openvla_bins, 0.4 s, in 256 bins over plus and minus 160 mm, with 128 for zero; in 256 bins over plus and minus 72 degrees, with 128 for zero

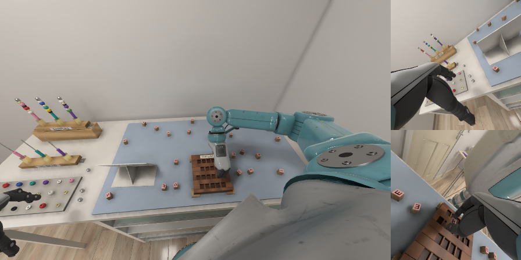R 96 164 522, 0 72 70, 8 69 -72, 5, tips 15 33 124, 16 60 125, 7 45 62. L -421 224 328, 0 71 70, 40 65 -65, 96, tips 15 12 123, 21 -106 124, 4 -106 125. Base. Head -35 45. Camera 551, 0 -71 -71

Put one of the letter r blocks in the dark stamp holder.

128 136 136 128 128 128 0 128 128 128 128 128 128 128 128 128 128 128 128 128 128 128 255 128 128 128 128 128 128 128 128 128 128 128 128 128 128
